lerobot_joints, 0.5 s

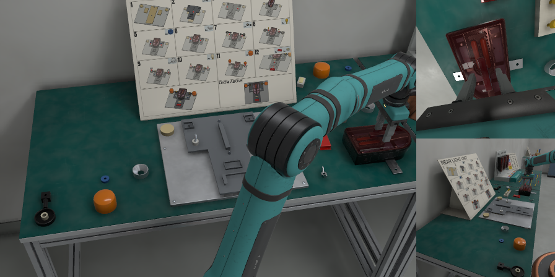R joints 58 14 91 0 74 36, 451 -621 76, 0 0 -100, 100 -6 0, 45. Base. Camera -460 141 1035, 71 -17 -68, -23 -97 1
{"j1.pos": 57.9, "j2.pos": 14.2, "j3.pos": 91.2, "j4.pos": 0.1, "j5.pos": 74.5, "j6.pos": 35.6, "grip.pos": 41, "forward.pos": 0.0, "left.pos": 0.0, "turn_left.pos": 0.0}

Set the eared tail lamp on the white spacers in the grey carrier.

{"j1.pos": 57.8, "j2.pos": 14.1, "j3.pos": 90.8, "j4.pos": 0.1, "j5.pos": 75.0, "j6.pos": 35.9, "grip.pos": 0, "forward.pos": 0.0, "left.pos": 0.0, "turn_left.pos": 0.0}
